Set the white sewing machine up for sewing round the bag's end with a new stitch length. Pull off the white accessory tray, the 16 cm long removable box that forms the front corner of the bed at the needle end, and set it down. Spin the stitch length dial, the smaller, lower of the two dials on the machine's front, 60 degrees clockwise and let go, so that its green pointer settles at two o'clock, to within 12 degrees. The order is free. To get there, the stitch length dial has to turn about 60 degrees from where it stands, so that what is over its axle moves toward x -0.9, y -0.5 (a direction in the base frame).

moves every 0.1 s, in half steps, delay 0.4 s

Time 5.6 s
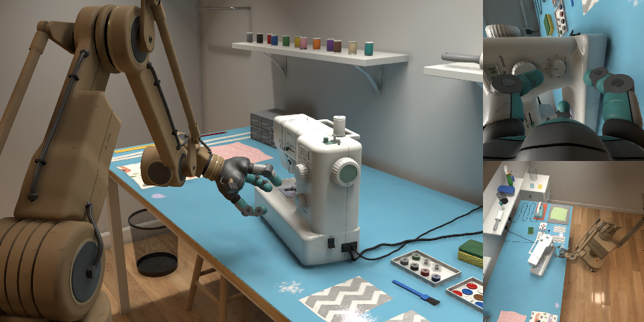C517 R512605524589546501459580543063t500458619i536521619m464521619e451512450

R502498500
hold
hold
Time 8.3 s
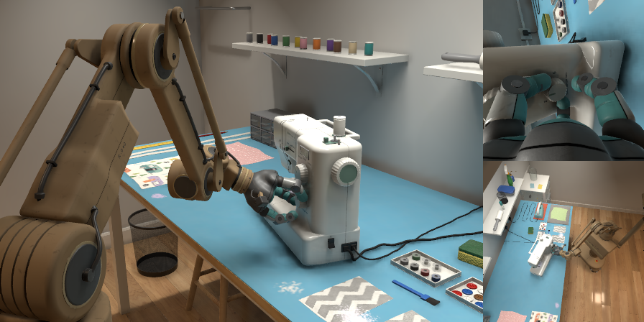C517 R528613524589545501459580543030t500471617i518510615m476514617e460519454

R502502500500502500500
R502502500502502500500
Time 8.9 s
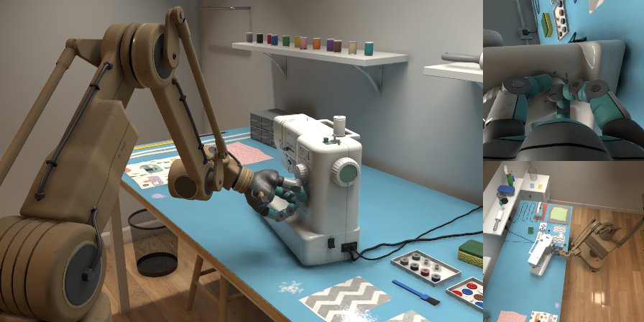C517 R528613524589546501459580543023t500471618i510505610m477513617e460519454

R500502502538502512500
R500502502538500512500
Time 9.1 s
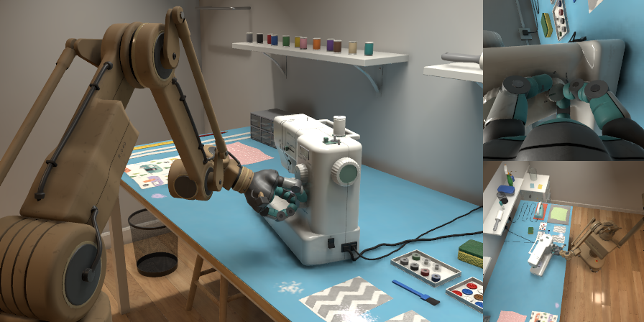C517 R528613524588547502457578546023t500471618i510506610m477513617e460518453

R500504502540500514500
R500504502540500514500
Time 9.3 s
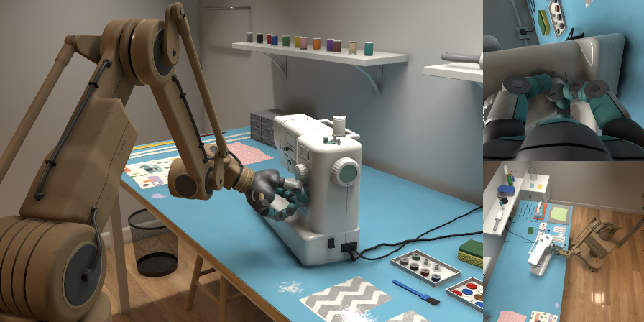C517 R528613524587549508455571554023t500471618i509505610m477513617e460516451

R500504504540502514500
R500504504538502514500
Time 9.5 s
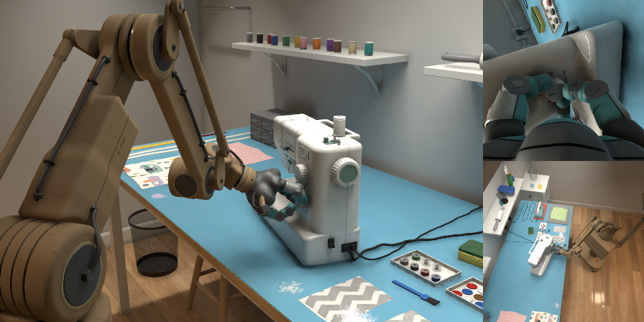C517 R528613525585551514452561563023t500471618i509505609m477513617e461514450

R500504504538500514500
R500504504538500514500
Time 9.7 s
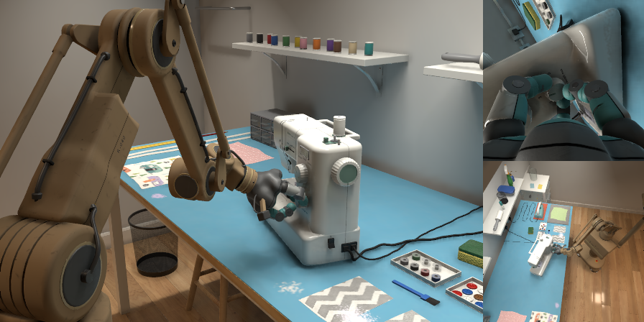C517 R528613525582552522449549571023t500471618i509505609m477513618e461513448

R500504506540500514500
R500504506538500514500
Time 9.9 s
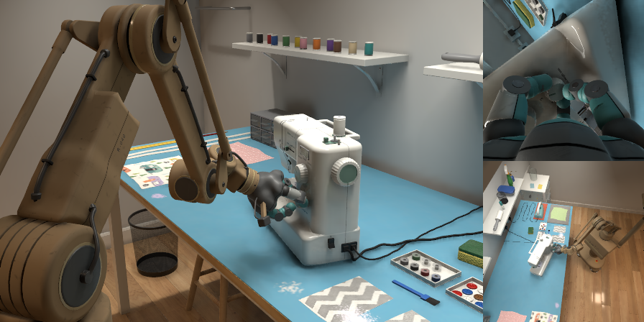C517 R528613525580552530448536577023t500471618i509505609m477513618e462511446

R500504506536500514500
R500504506530502512500
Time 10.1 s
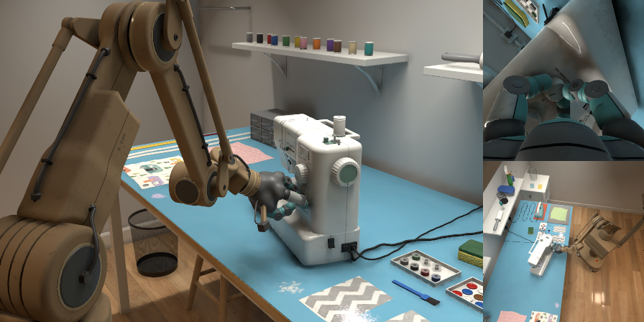C517 R528613525578551537446523581023t500471618i509505609m477513618e463511445

R500504506518502508500
R500504506508500504500
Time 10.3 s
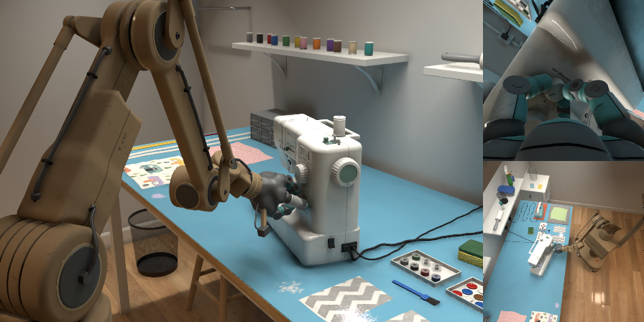C517 R528613525575549544445509583023t500471618i509505609m477513618e464511445

hold
hold
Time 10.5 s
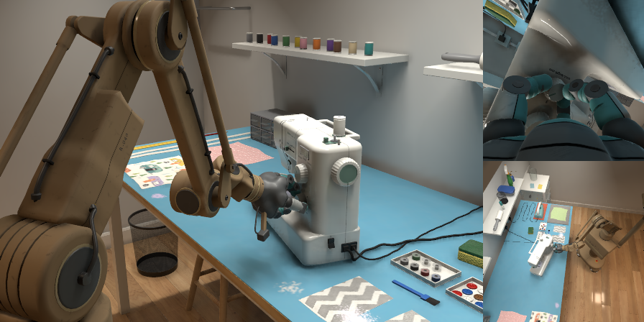C517 R528613525573546550445496584023t500471618i509505609m477513618e465511445

Rt500510495m511493492
Rt500503499m504497498
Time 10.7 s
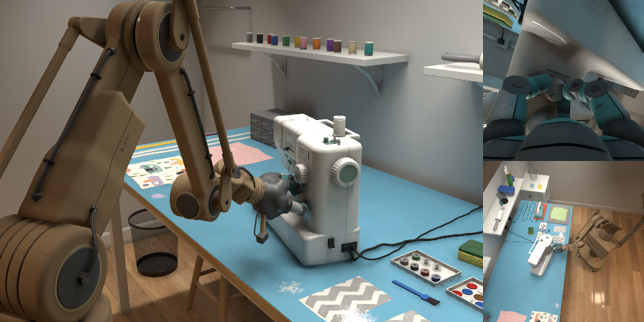C517 R528613525573545552446491584023t500471618i509505609m477513618e466511445

Rt500499500m499500500
Ri501501500
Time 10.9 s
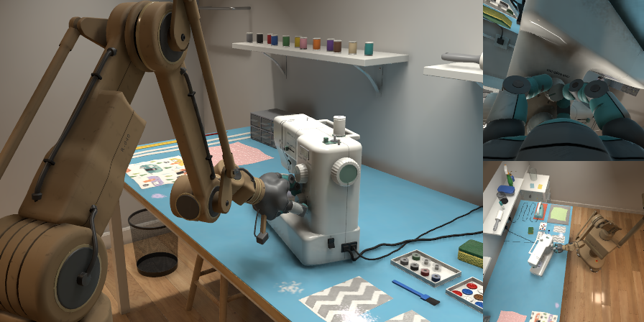C517 R528613525573544553446490583023t500471618i509505609m477513618e466511445

Rt500499500m499501500
Rt500499500i502501501m499501500
Rt500497500i503502501m497502500
Rt500493501i510506505m493504501
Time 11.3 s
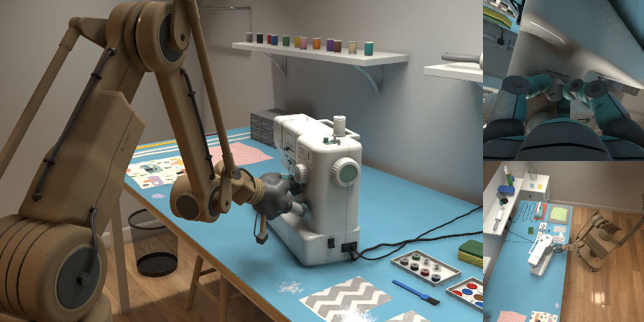C517 R528613525573544552446490584024t500469618i509505609m476514618e466511445

Rt500491501i516510507m493504501
Rt500489502i517510508
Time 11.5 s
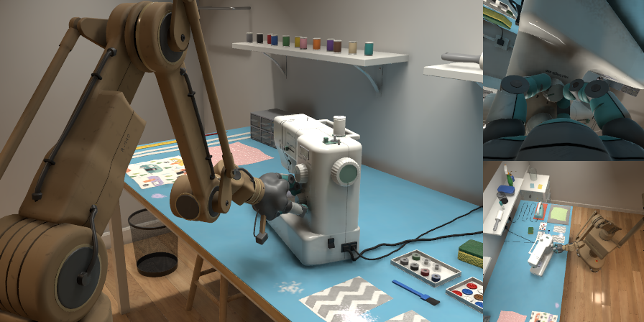C517 R528613526573545552446490584026t500469618i510506609m476514618e466511445

Rt500489503i514508506m496502501
Rt500489503i510506504
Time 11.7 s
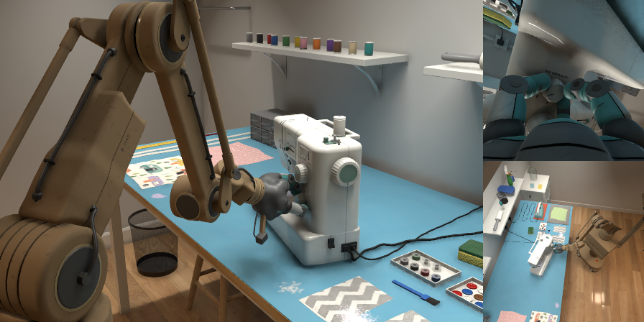C517 R527613526573545552446490584030t500468617i512507610m474515618e466511445

R504500500t500490503
Rt500498502i504502501
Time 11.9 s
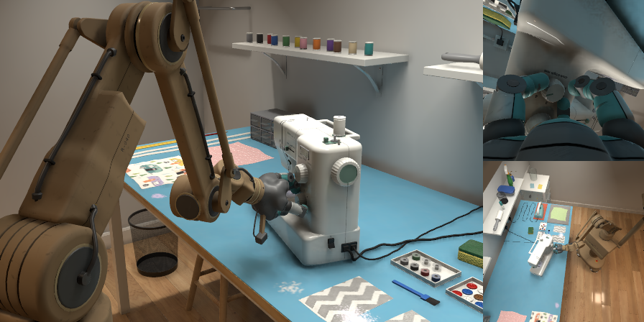C517 R527613526572545552446490584042t500465617i522512615m470517619e465511445

R504500498t500500501i499499500m503498499
R496496494t500505499i492495497m509495496
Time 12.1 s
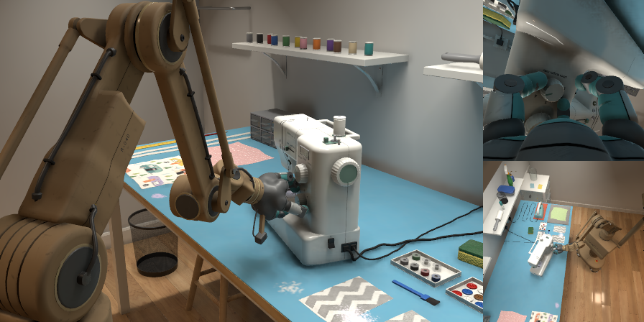C517 R527613526572545552446490584050t500463618i528516618m469518619e465511445

R488490488t500509497i486492493m515491493
R472480480t500499501i503502501m497502501
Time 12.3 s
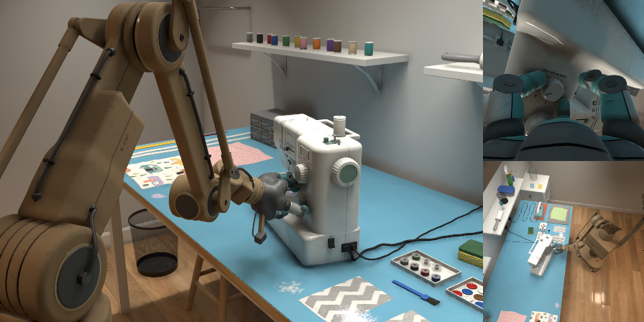C517 R527613526573545552446490584053t500462618i531518619m468518619e465511445

R460474472m493504503
R458474470
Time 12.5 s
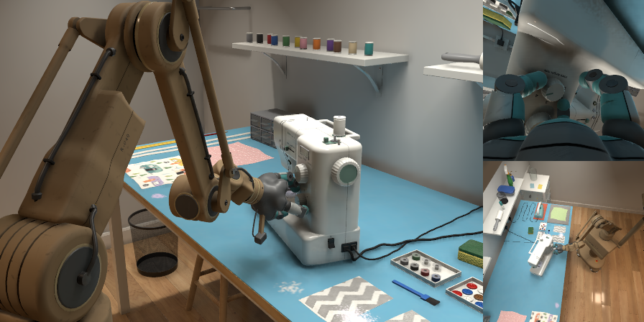C517 R527613525573545552446490584049t500463619i529517619m470517618e465511445

R464478472
R478486484
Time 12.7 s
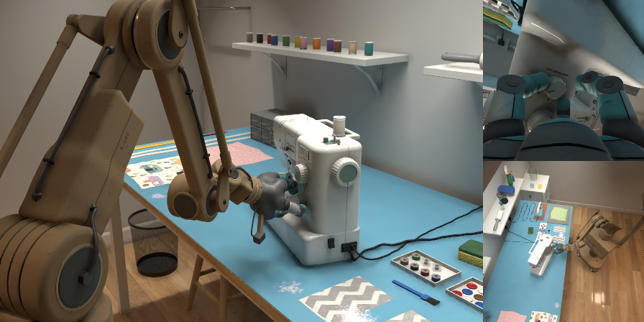C517 R524611523572545552446490583035t500468617i523513616m477513616e464509443

R492494494
hold
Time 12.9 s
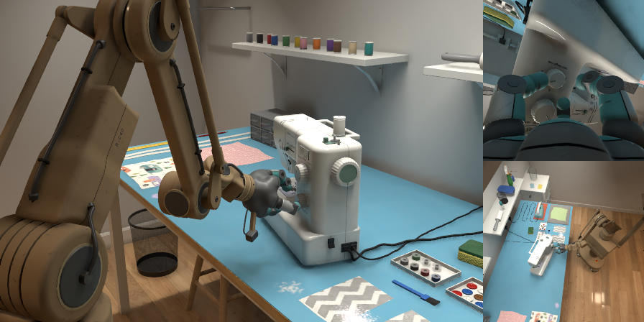C517 R520609520572545553446490583049t500463619i530517619m470517619e461506440

hold
hold
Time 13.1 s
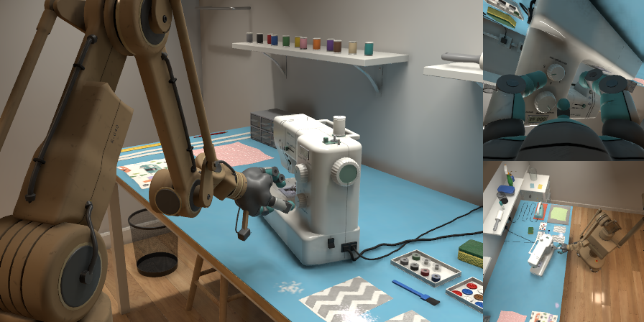C517 R517607518572545553446490583053t500463619i532518619m468518619e459504439

hold
R488504512490496498500t500496500i503502500m497502500
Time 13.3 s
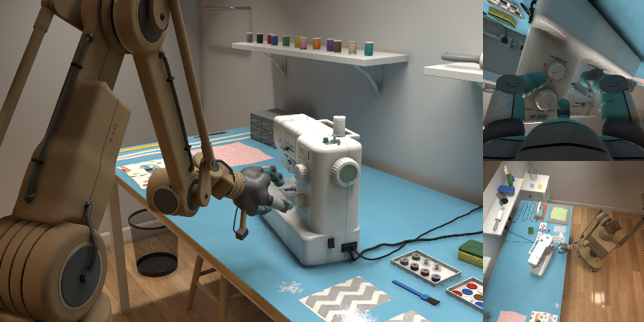C517 R517607518572545553446490583054t500463619i532519620m468519620e459504439

R478508524480490494500t500493500i506504500m494504500
R472510534474486492500t500490500i509505500m491505500
R470512538470484492500t500489500i510506500m490506500
R470514540468482492500t500488500i511506500m489506500
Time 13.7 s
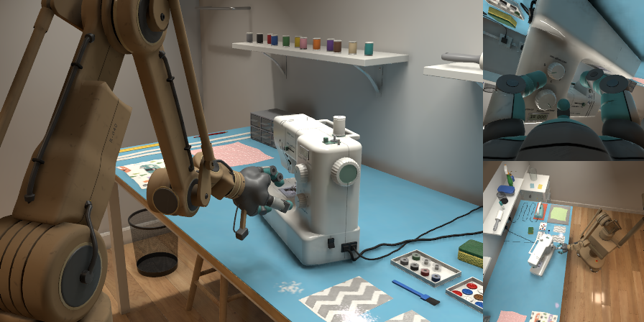C517 R517607518572545552446491583054t500462620i532519620m468519620e459504439

R474514542468482490500t500488500i511507500m489507500
R478514542468484490500t500488500i512507500m488507500
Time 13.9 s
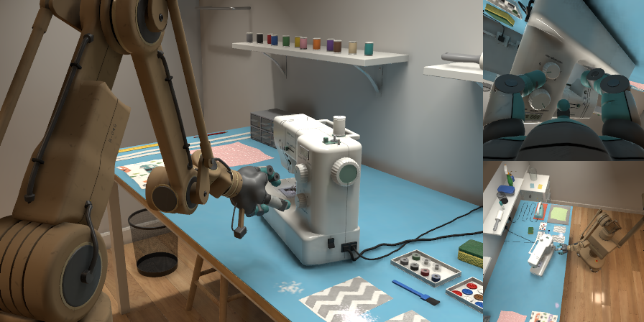C517 R514608522571548552442499581061t500458620i535520620m465520620e457504440

R482512542468484492500t500488500i512507500m488507500
R484512542470482492500t500490500
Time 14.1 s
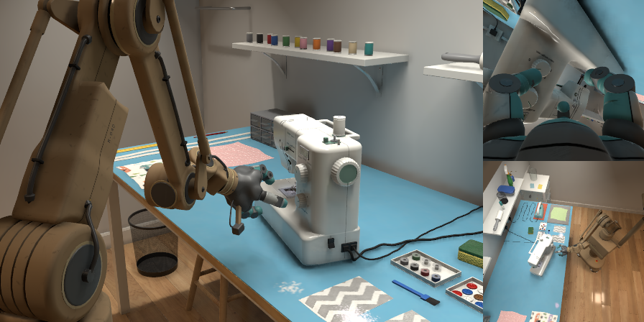C517 R511609526570552550437510577073t500452620i541523620m459523620e456505442

R486512544470482492500
R488512544468482492500
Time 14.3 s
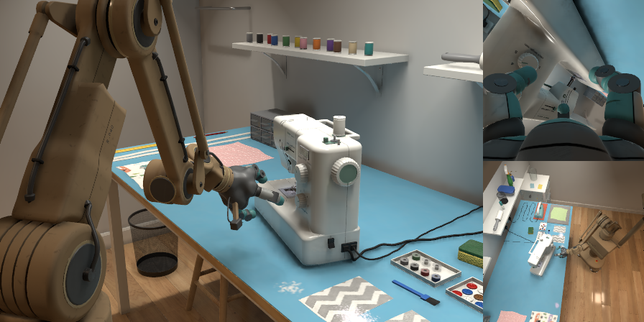C517 R508611530568555548433521571087t500445620i546527620m453527620e455507444

R492512544468482492500
R494512542470482492500i501501500
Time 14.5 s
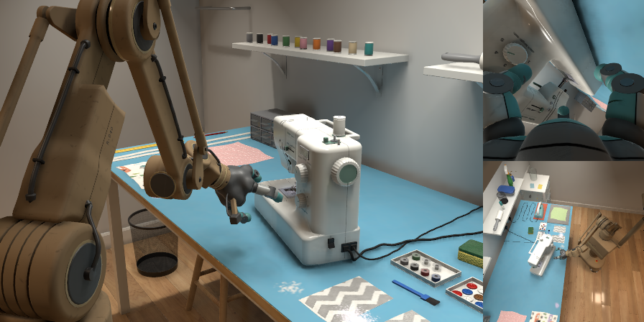C517 R506612535567558545430531564102t500438620i553531620m447531620e454508446

R496512544470482492500
R498510544470482492500
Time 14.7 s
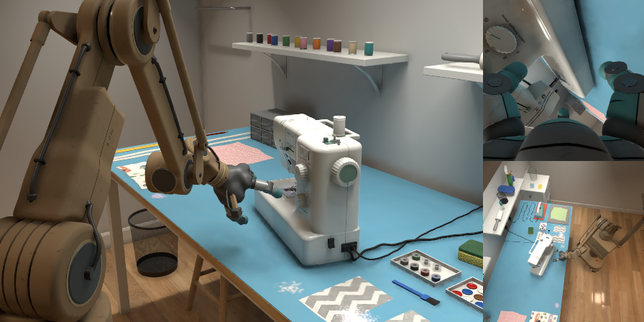C517 R505614540566561543427540555109t500434620i556532620m444532620e453510448

R498508542468482492500
R500508542468482492500
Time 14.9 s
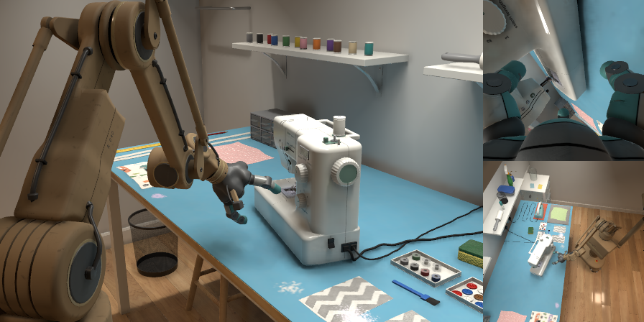C517 R504615544565564540425549545110t500434620i557533620m443533620e453513450

R502508542470482492500
R502508540470482494500
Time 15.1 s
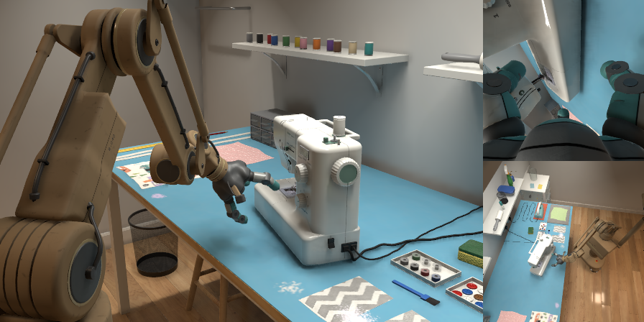C517 R504617549565567537424555534111t500434620i557533620m443533620e453516453

R502506540470480494500
R504506538470480494500
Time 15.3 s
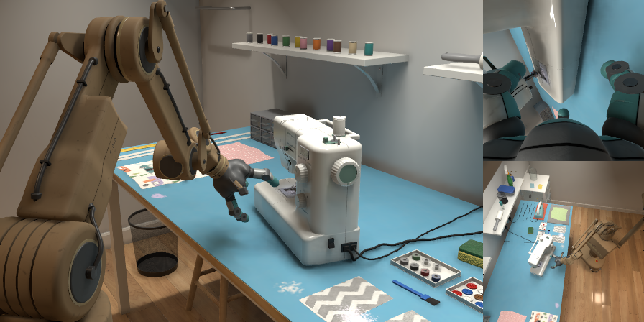C517 R504617553564569533424561522111t500434620i557533620m443533620e453519456

R504504536472482494500
R504502528476484494500
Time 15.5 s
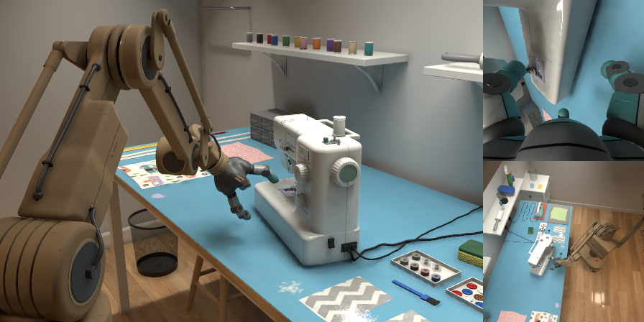C517 R504619558564571529424565509111t500434620i557533620m443533620e453523458

R502502520482488496500
hold
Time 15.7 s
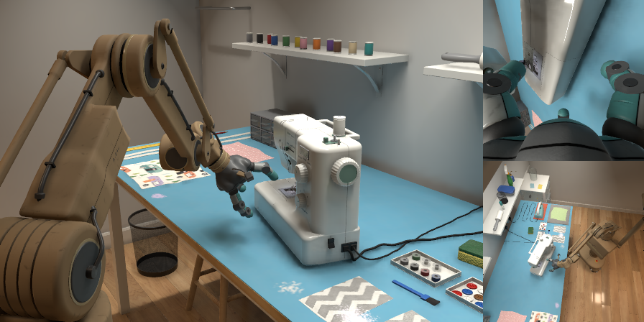C517 R504619562564573526425567496111t500434620i557533620m443533620e454527461

R500500502498498500500
hold
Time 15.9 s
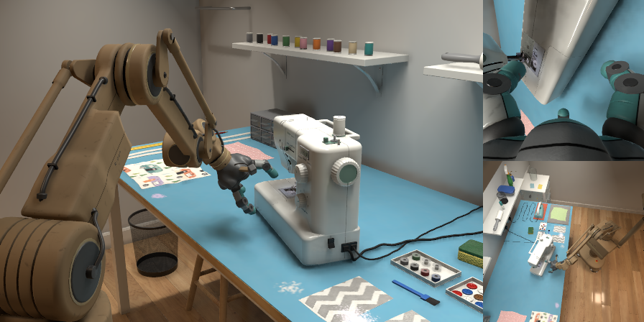C517 R505620566564574522427567484111t500434620i557533620m443533620e454530463

hold
R504512522
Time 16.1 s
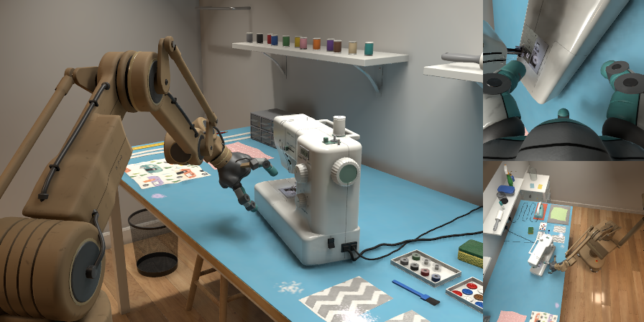C517 R505620568564574520429567478111t500434620i557533620m443533620e454532464

R510526544
R518540556
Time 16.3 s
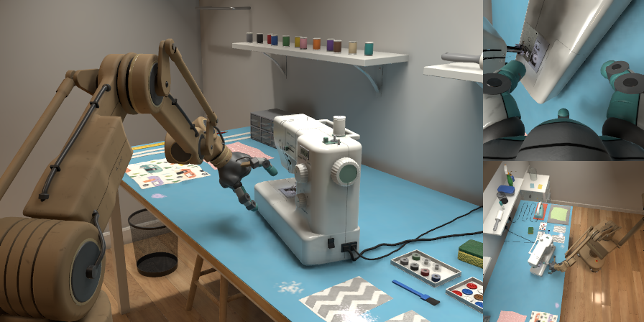C517 R505620568564575520429567477111t500434620i557533620m443533620e454532464

R524546552500498500500
R526544540
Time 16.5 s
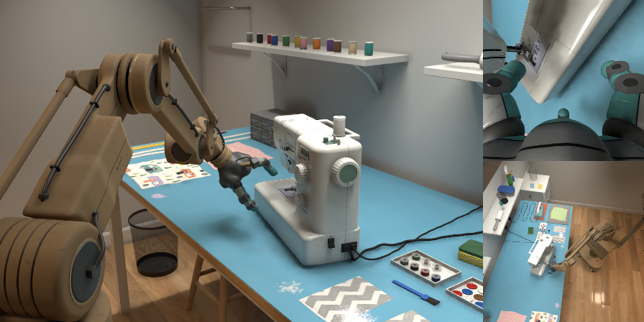C517 R505620568564575520429567477111t500434620i557533620m443533620e454534465

R526536526
R520524514
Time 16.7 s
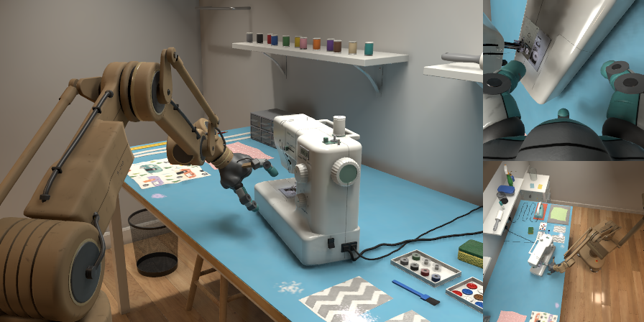C517 R506624574563575520429567477111t500434620i557533620m443533620e455542468

R514516506
R506508502
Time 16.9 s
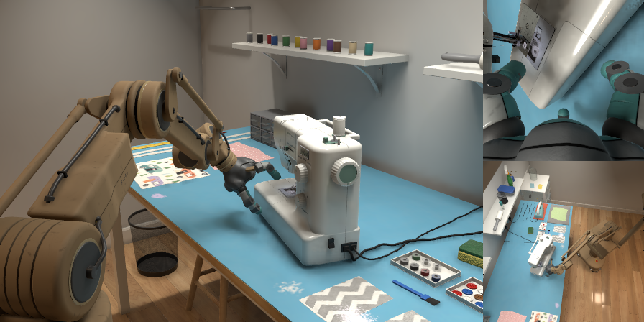C517 R509629579563575520429566477111t500434620i557533620m443533620e456551471

hold
Rm499500500
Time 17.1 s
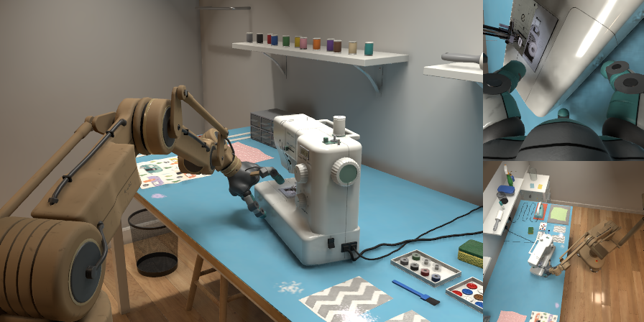C517 R512633581563575520429566477111t500434620i557533620m443533620e457556472

hold
Rt500511500i498499500
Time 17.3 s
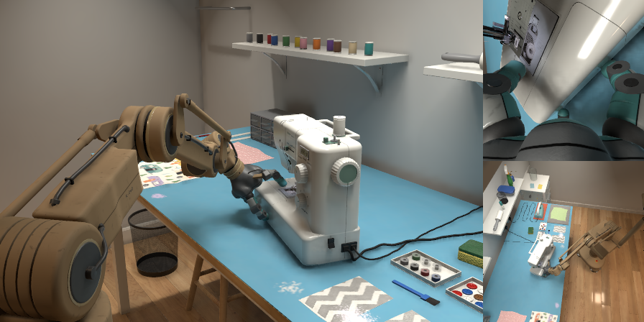C517 R512634582563575520429566477112t500434620i558534620m443533620e458557472

Rt500530500
Rt500532504
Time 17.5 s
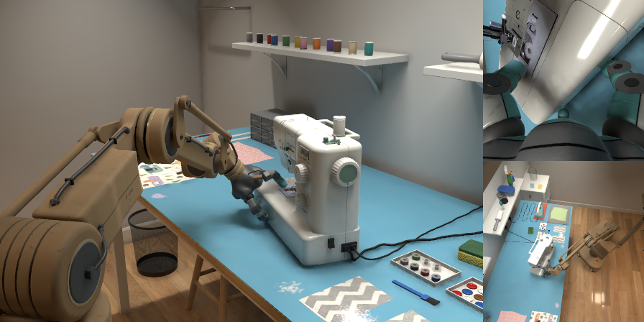C517 R512634582563575520429566477112t500434620i559534620m443533620e458557472

Rt500519507
Rt500519506m502499500
Rt500521503m501500500
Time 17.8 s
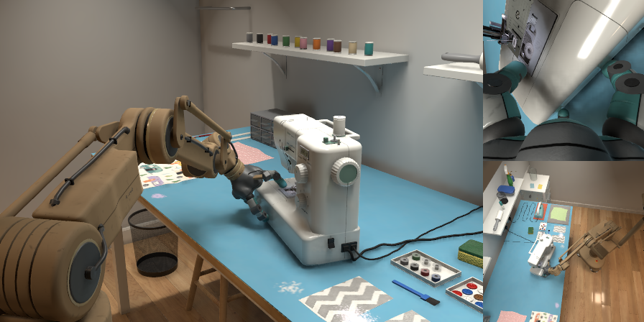C517 R512634582563575520429566477108t500441620i559534619m442533620e458557472

Rt500531498
Rt500540493
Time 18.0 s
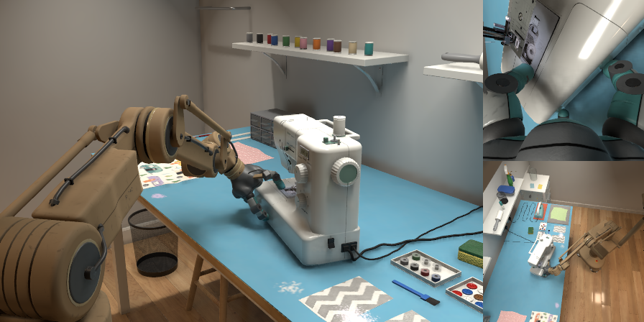C517 R512633582564574521430567477106t500446625i560534619m441534620e458556472

Rt500541492
Rt500541491
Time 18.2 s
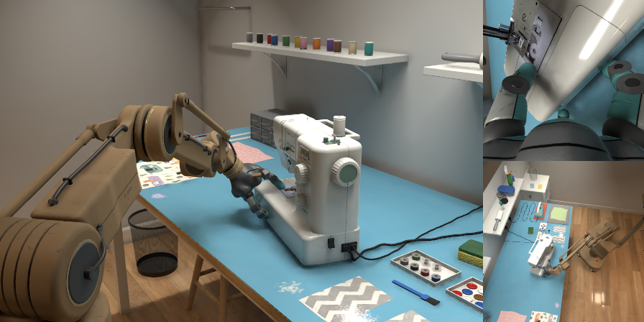C517 R512632582565573522431569477103t500447628i558533619m442533620e457556472

R506520500t500541490
Rt500541489
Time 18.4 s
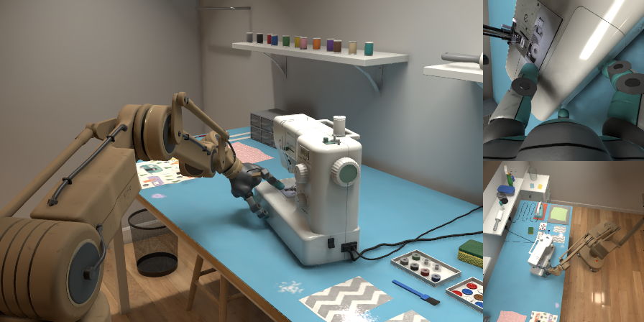C517 R512632582566572522431569478102t500450628i559534619m442533620e457556472

hold
Rt500540488
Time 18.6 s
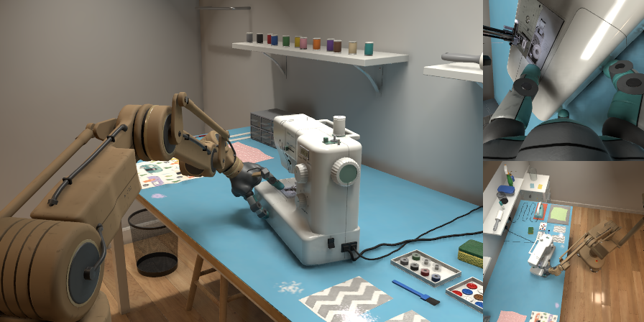C517 R512631582566572522431569478103t500453628i560535619m441534619e457556472

R504522502
R506520502
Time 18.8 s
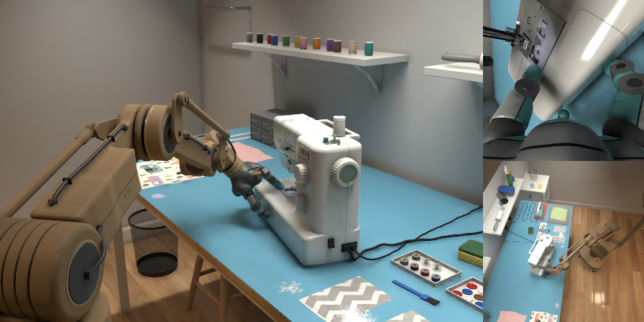C517 R513631582566572522431569478102t500455628i561535618m440535619e457556472

R508518502
R510516502
R510514504
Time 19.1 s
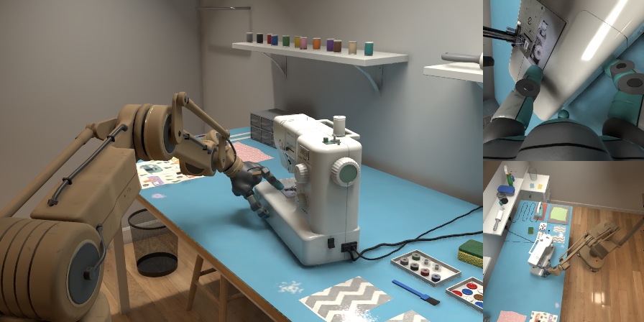C517 R513631582566572522431569478102t500455628i561535618m440535619e457556472

R510512504
R510510504t500536488
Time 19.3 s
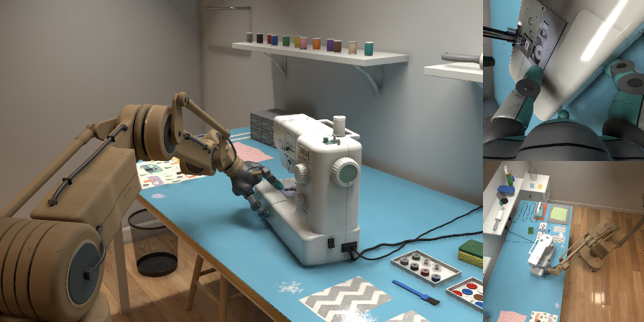C517 R513630582565572521431569478101t500457628i561535618m440535619e457555472

R512510504t500535488
R512510504t500534488
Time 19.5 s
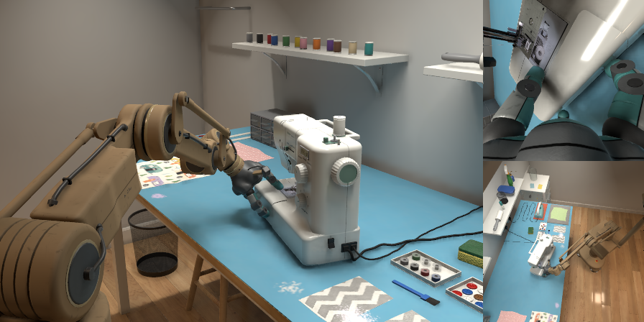C517 R513630582565573521431568478101t500458628i562536618m439535619e458555472

R512508504498498506500t500534487
R512508504496498510500t500533486
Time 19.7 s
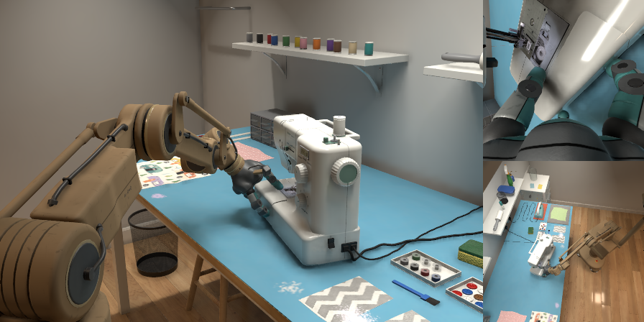C517 R513630582565573521430568478101t500461628i563536618m438536619e458555472

R512506502496498510500
R510506502496498510500
